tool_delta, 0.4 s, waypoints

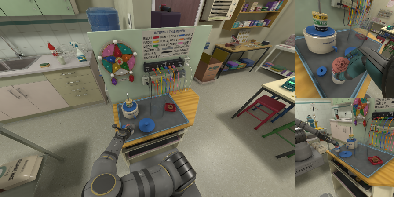R -142 692 395, -34 85 41, 77 0 64, 32, tips 13 9 104, 13 69 105, 6 37 57. Base. Head -18 44. Camera 766, 0 69 72, 100 0 0

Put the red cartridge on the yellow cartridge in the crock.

R513502484500500500485t501512499i501489499m500500497 B500500500 E501500
